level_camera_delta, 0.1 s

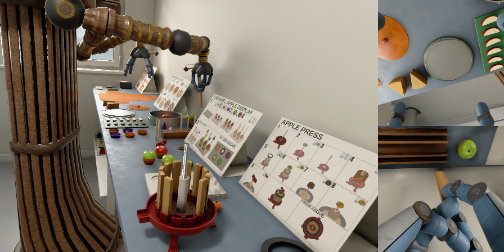R 100 237 1649, 7 98 20, 36 -21 91, 0, tips 0 34 119, 18 -2 180, 0 17 180, 18 0 148. L -320 193 1825, 0 100 0, 72 -1 -69, 195, tips 0 110 179, 110 0 179, 0 -110 179, -110 0 179. Base. Camera 479, 3 28 96, 100 -9 0

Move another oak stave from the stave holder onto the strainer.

R494474457500496502500t500500501i491508495m507490495r501500499 L500500500500500500500 B500500500
